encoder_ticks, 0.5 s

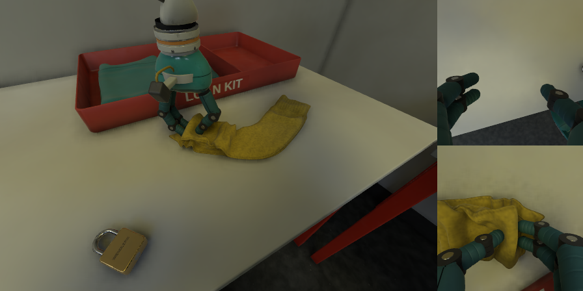R joints 83 57 -95 105 83 -65 31, 419 -191 817, -1 -1 -100, 81 58 -1, 15, tips 0 -16 142, 12 17 144, -12 16 145. L joints 60 64 -38 118 82 -97 119, 424 219 987, 15 -10 -98, -52 -85 1, 78, tips 0 48 146, 12 -47 147, -12 -47 147. Torso joints 487. Base. Head -40 45. Camera 170 -52 1046, 54 -46 -71, -64 -77 0
2996,2692,965,3241,2994,1314,2404,15,0,-16,142,12,17,144,-12,16,145,2729,2776,1617,3389,2978,944,3406,78,0,48,146,12,-47,147,-12,-47,147,487,0,0,2048,1592,2560

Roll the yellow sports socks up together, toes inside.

2991,2700,961,3252,2986,1317,2409,0,0,-4,140,12,6,142,-12,4,143,2730,2776,1617,3389,2978,944,3407,78,0,48,146,12,-47,147,-12,-47,147,487,0,0,2048,1592,2560
